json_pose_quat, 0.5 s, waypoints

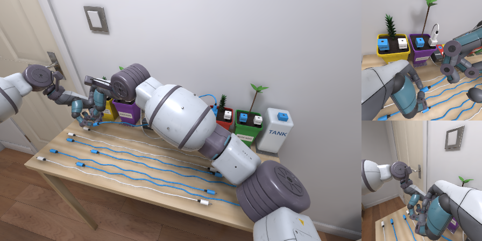R 734 405 204, -24 52 -82, 78 61 16, 13, tips 24 35 134, 26 82 135, 9 55 93. L 752 447 95, -43 -55 -71, -89 11 44, 0, tips 24 -42 134, 28 -69 136, 8 -54 84. Base. Camera 334 -27 578, 74 18 -65, 25 -97 2
{"right": {"position": [0.734, 0.405, 0.204], "rotation": [0.231, -0.396, -0.867, -0.196], "gripper": 0.013, "thumb": [0.024, 0.035, 0.134], "index": [0.026, 0.082, 0.135], "middle": [0.009, 0.055, 0.093]}, "left": {"position": [0.752, 0.447, 0.095], "rotation": [0.376, 0.664, -0.645, 0.043], "gripper": 0.000, "thumb": [0.024, -0.042, 0.134], "index": [0.028, -0.069, 0.136], "middle": [0.008, -0.054, 0.084]}, "base": [0.000, 0.000, 0.000]}

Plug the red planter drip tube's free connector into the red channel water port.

{"right": {"position": [0.736, 0.415, 0.154], "rotation": [0.230, -0.397, -0.866, -0.197], "index": [0.026, 0.082, 0.136], "middle": [0.009, 0.054, 0.093]}, "left": {"position": [0.730, 0.431, 0.110], "rotation": [0.532, 0.638, -0.556, 0.041], "thumb": [0.026, -0.057, 0.126], "index": [0.030, -0.055, 0.127], "middle": [0.008, -0.055, 0.081]}}
